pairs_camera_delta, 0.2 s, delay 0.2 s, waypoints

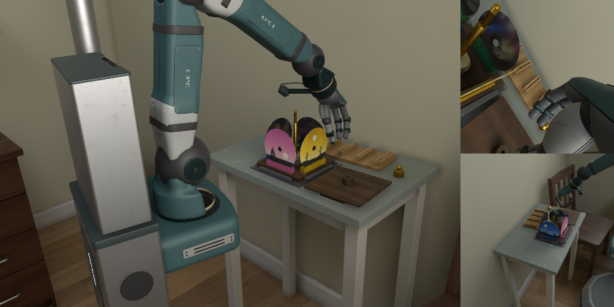R 278 -45 1145, 20 96 18, 62 -27 74, 40, tips 15 19 124, 24 74 126, 6 74 125. Base. Camera 565, -6 -92 -39

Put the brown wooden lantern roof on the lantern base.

position x=+22 y=+58 z=+0 rotation rx=+5.9 ry=+9.2 rz=+2.5 grip=-1 thumb thumb_x=+0 thumb_y=+0 thumb_z=+0 | base forward=+0 left=+0 turn_left=+0.0
